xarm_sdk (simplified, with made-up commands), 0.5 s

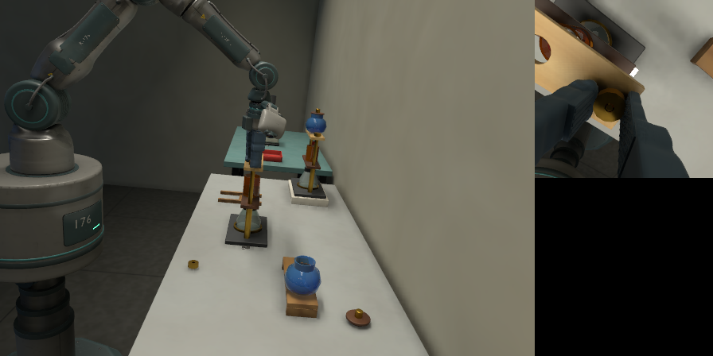R 551 246 259, 0 0 -100, 60 -80 0, 26. Base. Camera 886 -836 557, -25 92 -29, 95 29 10
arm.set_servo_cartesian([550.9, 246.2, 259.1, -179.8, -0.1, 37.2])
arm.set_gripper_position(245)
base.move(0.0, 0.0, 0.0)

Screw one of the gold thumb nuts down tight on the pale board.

arm.set_servo_cartesian([555.8, 246.5, 258.8, -179.8, 0.1, 53.5])
arm.set_gripper_position(347)
base.move(0.1, -0.1, 0.0)
